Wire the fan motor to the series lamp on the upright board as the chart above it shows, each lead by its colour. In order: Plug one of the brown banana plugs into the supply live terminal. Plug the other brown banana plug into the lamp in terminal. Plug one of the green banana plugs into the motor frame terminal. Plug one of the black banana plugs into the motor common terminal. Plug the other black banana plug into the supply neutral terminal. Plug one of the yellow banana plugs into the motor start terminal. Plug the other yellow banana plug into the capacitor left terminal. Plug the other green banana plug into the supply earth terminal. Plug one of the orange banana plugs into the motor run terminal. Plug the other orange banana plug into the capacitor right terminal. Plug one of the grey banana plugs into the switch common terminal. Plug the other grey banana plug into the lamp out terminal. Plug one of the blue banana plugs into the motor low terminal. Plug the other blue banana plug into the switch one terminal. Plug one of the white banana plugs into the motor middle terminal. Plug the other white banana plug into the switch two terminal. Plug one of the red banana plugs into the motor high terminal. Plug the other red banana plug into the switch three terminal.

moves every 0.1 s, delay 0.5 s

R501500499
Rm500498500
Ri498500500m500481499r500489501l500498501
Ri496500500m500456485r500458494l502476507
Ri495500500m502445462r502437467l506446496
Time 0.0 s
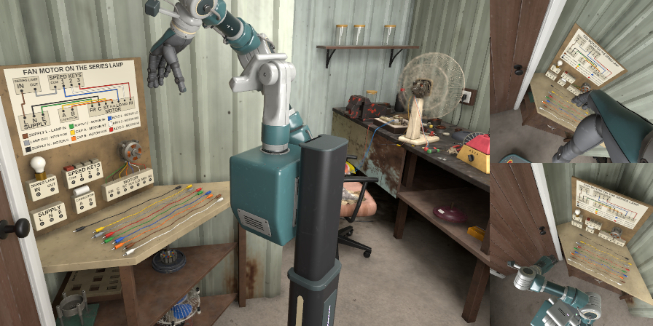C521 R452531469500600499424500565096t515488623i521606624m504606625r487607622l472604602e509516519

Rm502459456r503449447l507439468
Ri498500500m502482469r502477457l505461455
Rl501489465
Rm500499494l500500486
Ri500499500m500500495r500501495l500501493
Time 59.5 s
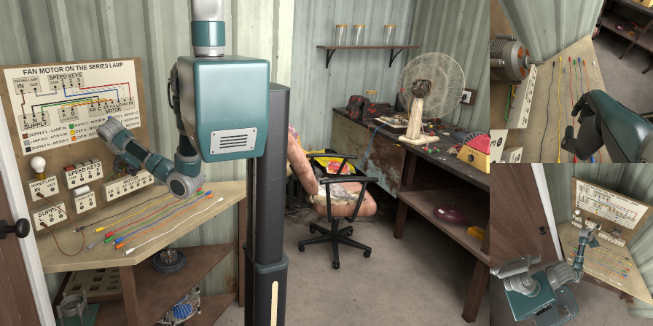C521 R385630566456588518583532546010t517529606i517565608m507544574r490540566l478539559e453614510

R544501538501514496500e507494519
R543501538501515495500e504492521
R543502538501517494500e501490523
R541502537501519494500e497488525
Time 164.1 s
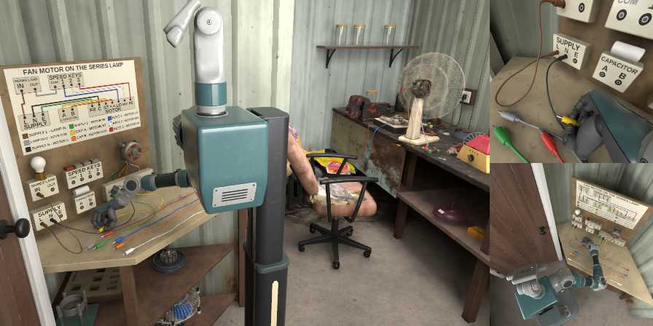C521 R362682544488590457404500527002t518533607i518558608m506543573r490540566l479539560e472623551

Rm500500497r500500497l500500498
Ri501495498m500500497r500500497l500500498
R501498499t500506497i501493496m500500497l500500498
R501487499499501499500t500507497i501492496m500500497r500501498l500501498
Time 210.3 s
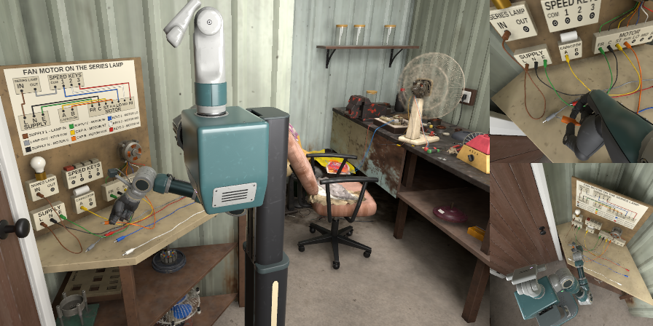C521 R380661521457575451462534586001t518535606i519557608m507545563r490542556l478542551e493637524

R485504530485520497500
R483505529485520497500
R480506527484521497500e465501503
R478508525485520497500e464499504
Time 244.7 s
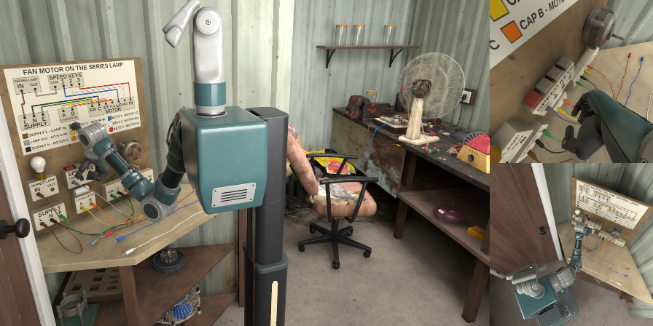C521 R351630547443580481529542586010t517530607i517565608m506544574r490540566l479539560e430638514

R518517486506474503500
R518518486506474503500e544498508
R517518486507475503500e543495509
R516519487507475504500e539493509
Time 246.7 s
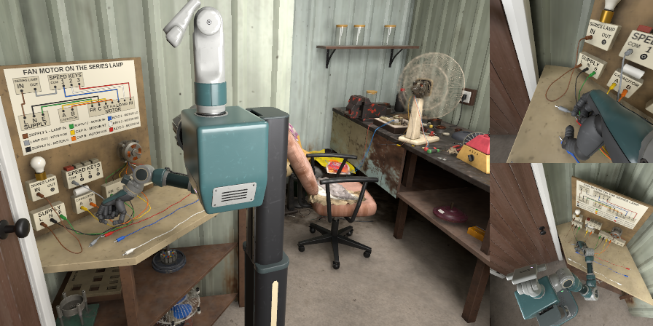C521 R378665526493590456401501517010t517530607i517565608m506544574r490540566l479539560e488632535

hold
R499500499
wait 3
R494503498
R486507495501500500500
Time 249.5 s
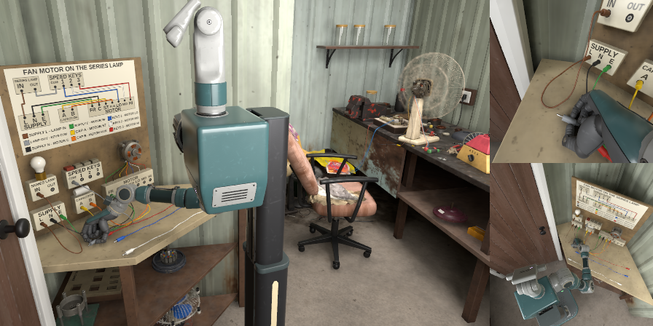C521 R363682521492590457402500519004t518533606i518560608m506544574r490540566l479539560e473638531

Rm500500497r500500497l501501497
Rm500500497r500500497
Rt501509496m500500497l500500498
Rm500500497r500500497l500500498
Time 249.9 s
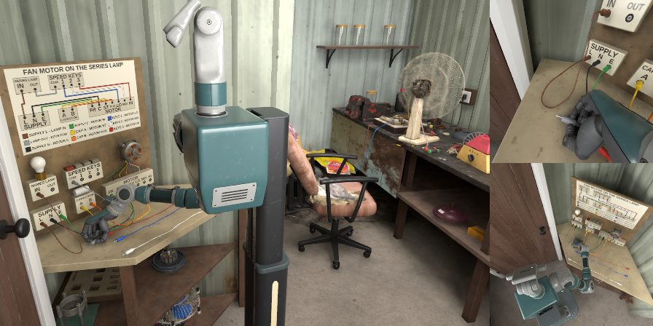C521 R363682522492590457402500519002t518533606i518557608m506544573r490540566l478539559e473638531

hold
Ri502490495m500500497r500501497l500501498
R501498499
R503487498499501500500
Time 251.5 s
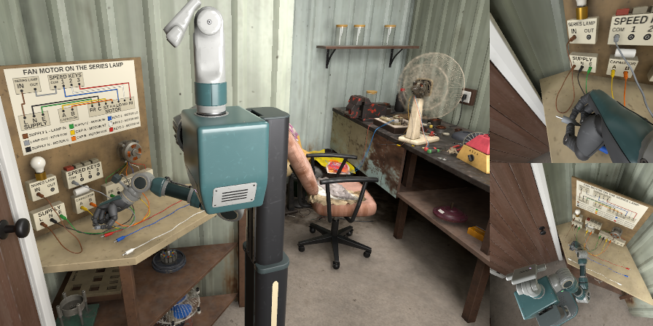C521 R375660512473574438415512551001t517534606i519556608m506545563r490543556l478542551e490639520

R498481495487522492500e482503509
R496482496487522492500e476502512
R494482497487522492500e469506505
R490483500488522491500e460511494
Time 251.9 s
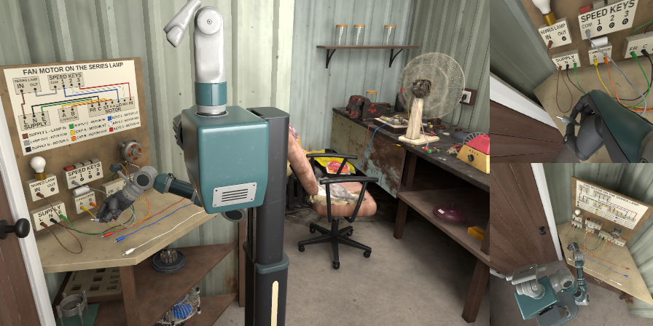C521 R377651508458564435437531571001t517534606i518556608m506545563r490543556l478542551e493639518

R486485502489522491500e452512487
R480487507490522491500t501506497i501493496l501500500e446509487
R475490512491522490500t501505498i501494497e442504490
R466495520493521490500e439497496
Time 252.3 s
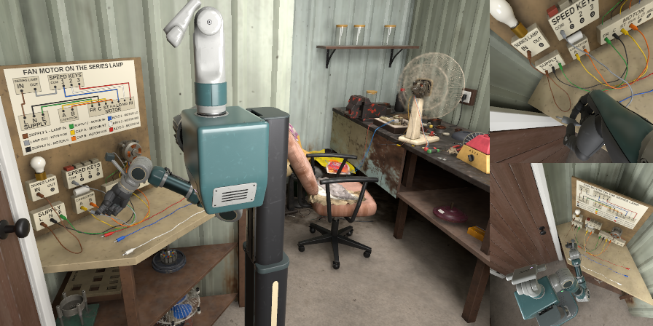C521 R375643506444557440467551579001t517534606i518556608m506545563r489543556l478542551e486640521

R458499527495519490500
R455502531498516491500
R455504532499513493500
R459504530500511494500t501506497i502493496
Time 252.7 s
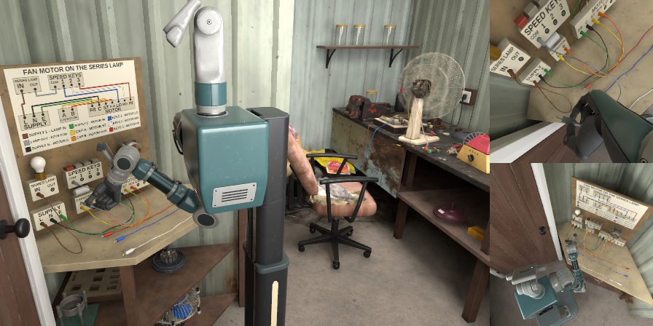C521 R369637508433556451501567575001t517534606i518556608m506545563r489543556l478542551e466645516

R464503527500509495500t501507497i502492496e465481509
R472502521500506497500t501508496i502491495e475484509
R481501515501503499500t501509496i501491495
R491500507501501500500t501510495i500490494
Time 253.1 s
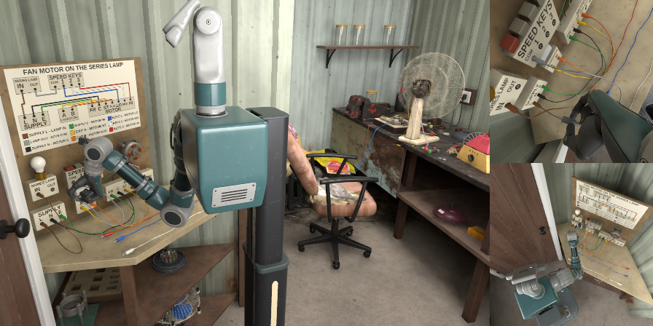C521 R351636520430563466531570564001t517534606i518556608m506545563r489543556l478542551e441641515

Rt501509496i500492495l500500499
Rt501506498i501494497r500501499
Rt501505498i501495497r500501500
Rl501500500
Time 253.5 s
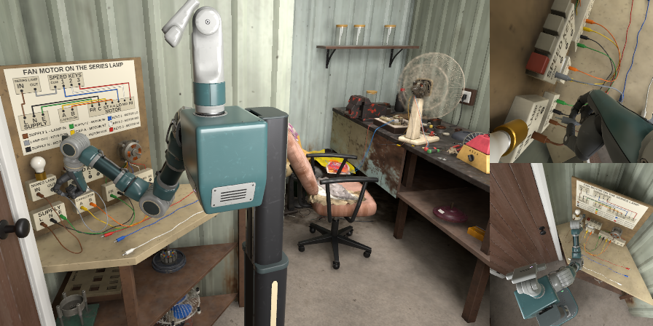C521 R335638532431568475545567558001t517534606i520556608m506545563r489543556l478542551e425634518

Rr500500501l501500501
hold
hold
hold
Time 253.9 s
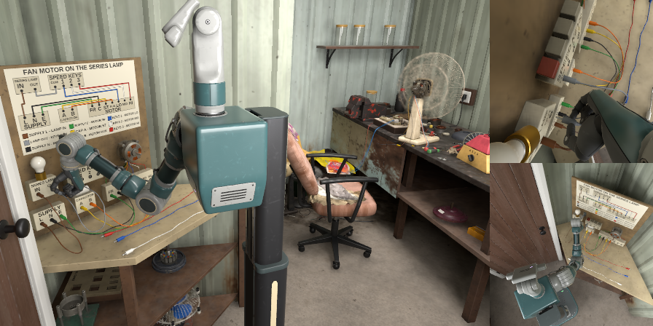C521 R332638534431568476546567559001t516534606i519556608m506545563r489543556l478542551e423632519

hold
hold
hold
hold
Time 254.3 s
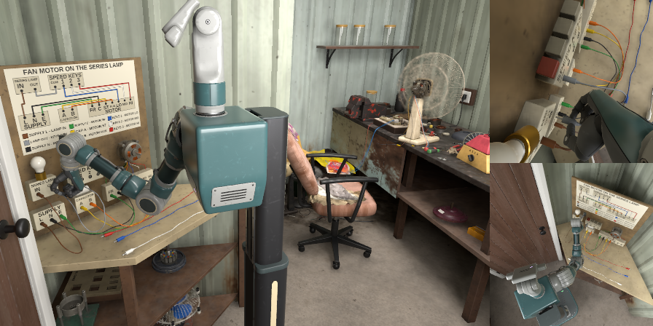C521 R332638534431568476546567559001t516534606i518556608m506545563r490543557l478542551e423633519

R502499500
hold
R501499500499501499500
R497498502498501497500
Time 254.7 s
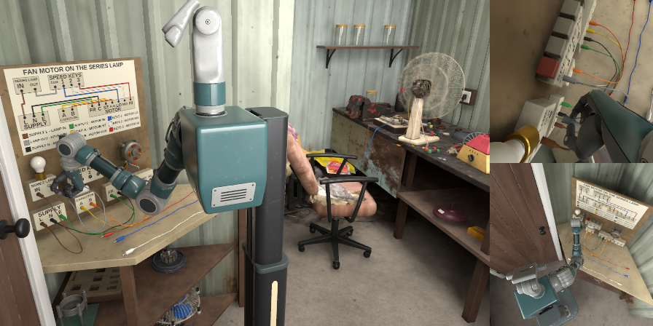C521 R332638534431568476546567559001t516534606i518556608m506545563r490543557l478542551e423633519

R494497504497501496500
R495498504498501497500
R498499502
R499498501
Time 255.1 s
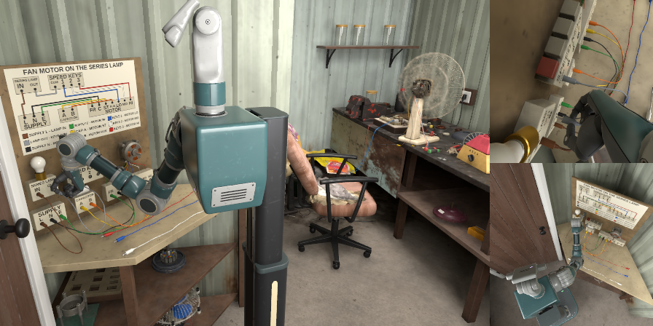C521 R332638534431568476546567558001t516534606i518556608m506545563r490543557l478542551e423633519

R499498501
hold
hold
hold
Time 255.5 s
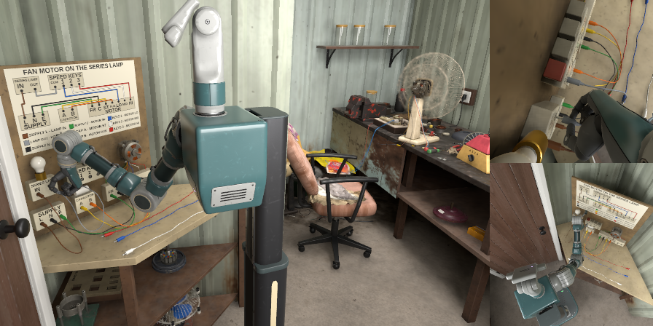C521 R330638536434571475550566555001t516534606i518556608m506545563r490543557l478542551e419630519

R500499501t502508496i502491495m500500502r500499501l500499501
R498499502t502513493i503487492
R497499502t503519489i504481487m500500501
R496498502t504522487i505479485m500500499r500500499l500500499
R495498503t505524485i505478483
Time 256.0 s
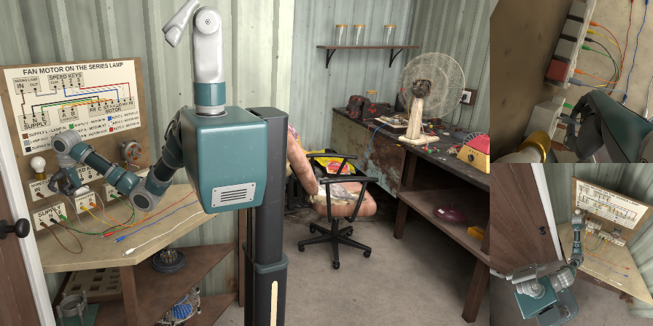C521 R329638536434571475550566556001t516534606i518556608m506545563r490543557l478542551e418629519

R494497503t505526482i506476480r500501498l501501499
R494496503m500500499
R493496504t506525483
R492496504t506524483i506475481
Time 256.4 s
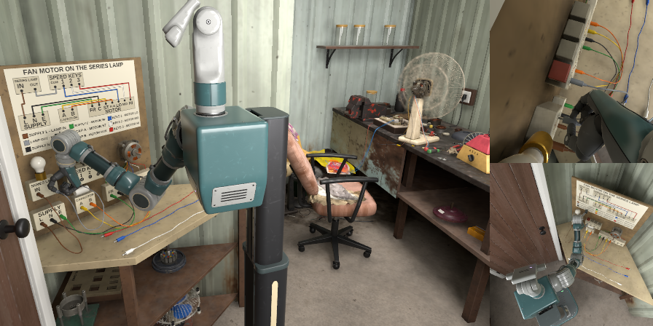C521 R329638536434571475550566556000t516535606i519556608m506545564r490542558l478541552e418629519

R491495505
hold
R494495503
hold
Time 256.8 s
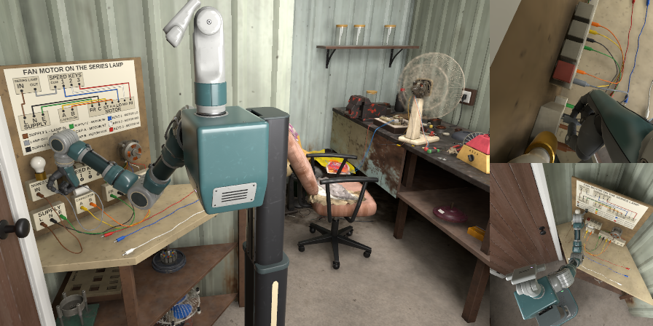C521 R327638537434571475551566555000t515537606i518556608m507545563r490543556l478542551e416628520

hold
hold
hold
R498497501t506521486i505477484
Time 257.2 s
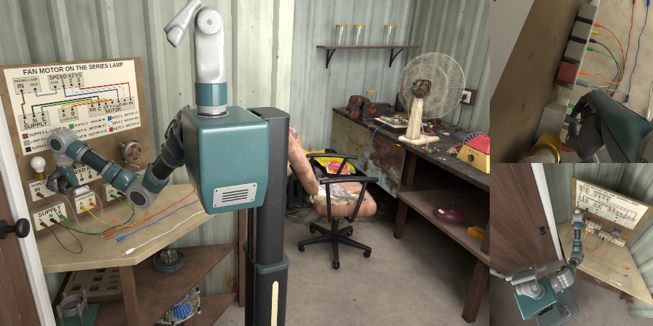C521 R326638538435571475551566555000t514537605i518557608m507545563r490543556l478542551e415627520

R502498499t503509495i502489494
R502498499t500500499i500499500
Rt500499499i500501500
R501498499t500499500i500502500
Rt500498500
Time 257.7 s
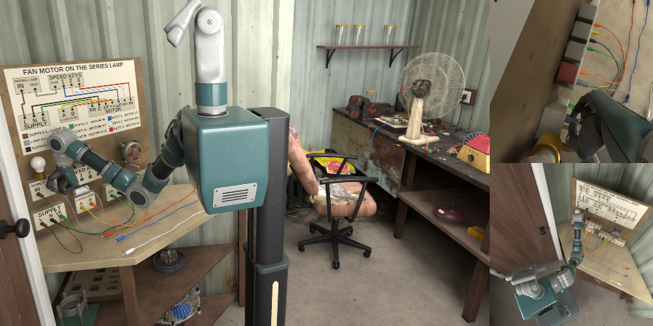C521 R326638538434571475551566555000t514537605i518557608m507545563r490543556l478542551e415627520

Rt500495501i500504499m500500501r500500501
Rt501493502i499507499m500499505r500500503l500500503
Rt502496501i499506499m500500506r500498506l500499503
Rt503499500i500502500m500500506r500499503l501498506
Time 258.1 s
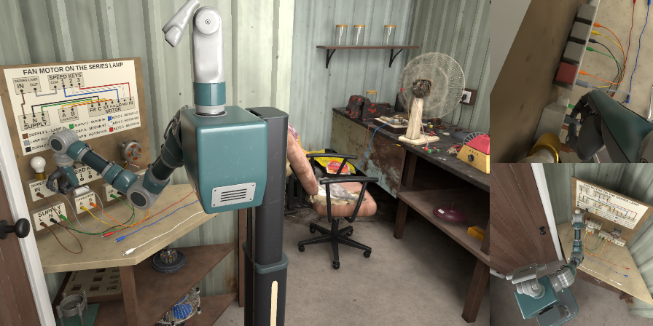C521 R326637538434571475550566555002t514535605i518559609m507545563r490543556l478542551e416627520

R506496498501500501500m500500506r500498505l500499503
R516488497503500504500i500499500m500499505r500499504l500500503
R528483496506500508500r500498503l500500502
R539484493510502513500r500500502e541523503
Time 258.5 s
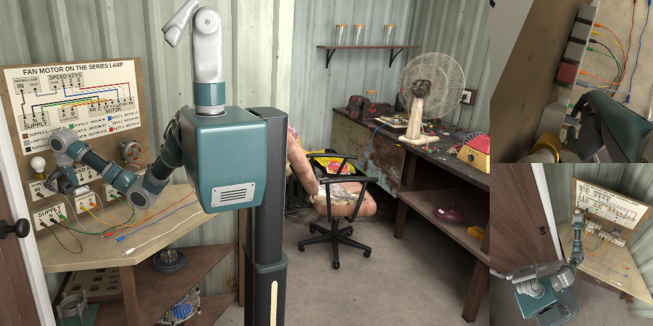C521 R326637538434571475550566556010t514529607i518564608m507544566r490543558l478542553e416627520

R547490497511504514500m500500501r500500502e553526503
R552499511509506509500l500499501e554521503
R553506524505508504500t500497500i500502500e550515504
R552509530503509501500e546510504
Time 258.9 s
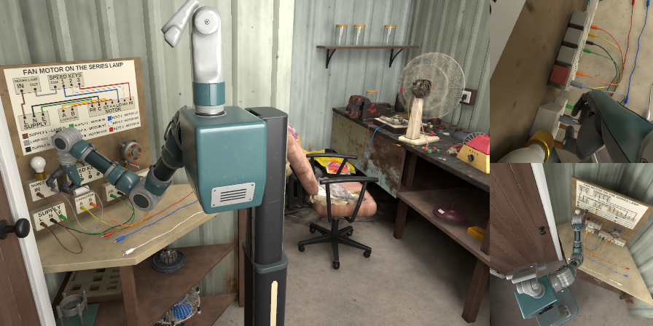C521 R330634537431569477547567558010t517530606i518565608m507544573r490541564l478540557e418629520

R551510532502509499500t500498500l501500501e543507503
R550510533501510498500e541504501
R549510533501510498500e538503499
R549511534501510497500e536501498
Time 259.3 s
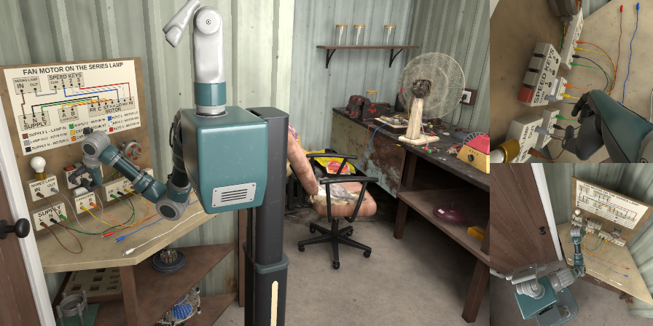C521 R350631540420559492541565564010t517530606i517565608m507543574r490540566l478539559e439639521

R548511534500510497500e534500498
R547511535500510497500e532498498
R547512535500510497500e530497498
R547512535500510496500e527497498
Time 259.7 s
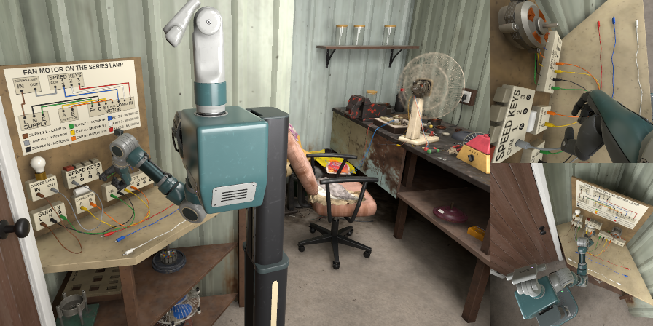C521 R372636555420560504550563559013t517527606i517567608m507543574r490540566l479539560e458642522

R547511535500510496500e524496499
R546512535500510496500e521495500
R546512535500511495500e519494501
R546512535500512495500e516494503
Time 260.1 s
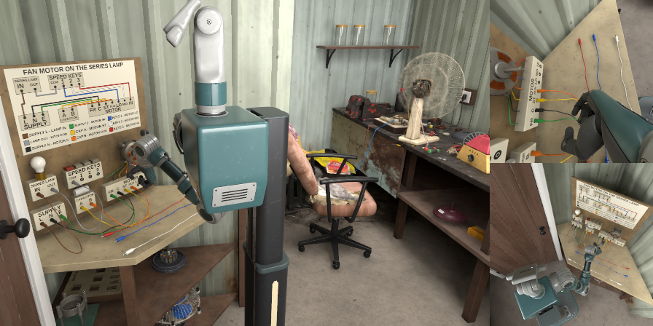C521 R393641571424563516561561551013t517527606i517567608m507543574r490540566l479539560e474642521

R546512535499512495500e513494506
R546513535499512494500e510493509
R545513535499513492500e507492512
R544513534499515490500e504492515
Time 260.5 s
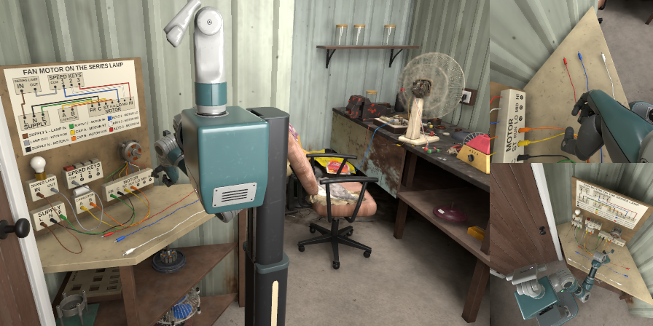C521 R413646588431567526571557541013t517527606i517567608m507543574r490540566l479539560e485641520

R542514532499517489500e499491519
R537514528498519486500e493491523
R529513522496520483500e485491527
R515512511495521482500e477492528
